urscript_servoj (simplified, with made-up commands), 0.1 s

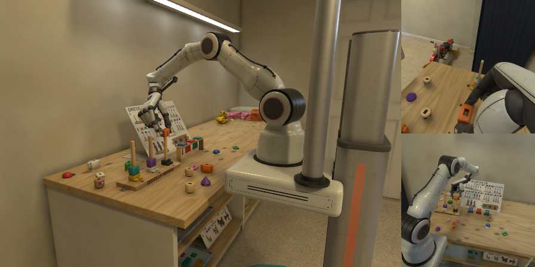R joints 15 48 66 -107 -126 125, 578 -51 178, -47 -1 -88, 0 100 -2, 19, tips 22 38 177, 21 93 178, 10 63 89, -14 60 80, -31 59 73. Torso joints 491. Base. Camera -113 870 415, 47 -86 -21, -88 -48 0
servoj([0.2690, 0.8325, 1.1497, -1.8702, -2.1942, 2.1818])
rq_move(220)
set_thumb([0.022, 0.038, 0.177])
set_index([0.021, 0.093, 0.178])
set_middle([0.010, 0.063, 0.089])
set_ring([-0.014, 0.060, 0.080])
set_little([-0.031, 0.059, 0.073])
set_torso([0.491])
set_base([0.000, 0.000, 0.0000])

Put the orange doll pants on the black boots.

servoj([0.2695, 0.8753, 1.1722, -1.9325, -2.0993, 2.0914])
rq_move(249)
set_thumb([0.023, 0.052, 0.174])
set_index([0.024, 0.079, 0.174])
set_middle([0.009, 0.063, 0.090])
set_ring([-0.015, 0.061, 0.079])
set_little([-0.030, 0.059, 0.073])
set_base([0.000, 0.000, -0.0006])
